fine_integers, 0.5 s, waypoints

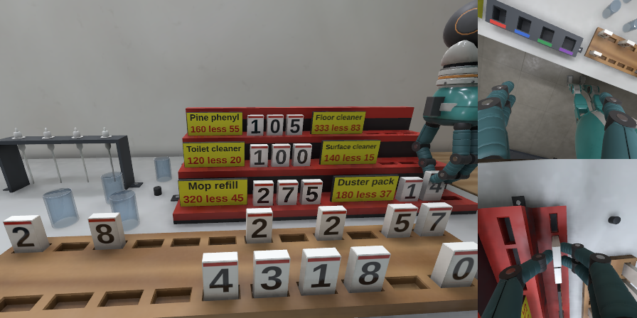R 401 -494 72, -4 1 -100, -95 32 4, 7, tips 0 -13 145, 12 11 147, -12 11 146. L 361 320 295, 0 0 -100, 0 -100 0, 126, tips 0 75 145, 12 -74 147, -12 -74 147. Base. Head -21 18. Camera 195 -34 215, 89 -34 -31, -36 -93 0
40098,-49431,7209,18189,-25342,-528,692,0,-1323,14478,1152,1069,14663,-1151,1090,14645,36128,31995,29505,-31391,-2,-69,12610,0,7515,14544,1152,-7408,14653,-1152,-7408,14653,0,0,0,-3670,3137

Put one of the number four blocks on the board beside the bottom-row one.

40104,-49364,5538,18203,-25344,-516,0,0,-105,13949,1152,121,14279,-1152,148,14249,36124,32005,29512,-31393,-1,-73,12610,0,7515,14544,1152,-7408,14653,-1152,-7408,14653,13,-6,0,-3667,3133
